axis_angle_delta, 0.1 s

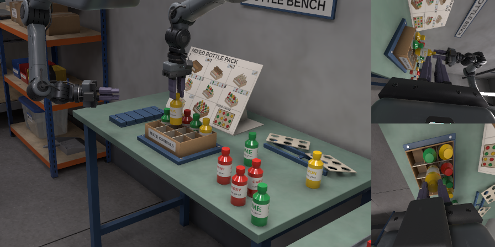R 346 51 193, 0 0 -100, 100 0 0, 25. L 200 236 170, 82 -57 0, 0 0 100, 14. Base. Camera -601 -1205 704, 58 73 -37, 79 -61 3

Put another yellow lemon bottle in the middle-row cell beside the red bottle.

right position: 0.0 0.0 -2.1; rotation: 0.08 -0.71 -0.70 0.1; gripper: 1.5
left position: 0.0 0.0 0.0
base: 0.0 0.0 0.0
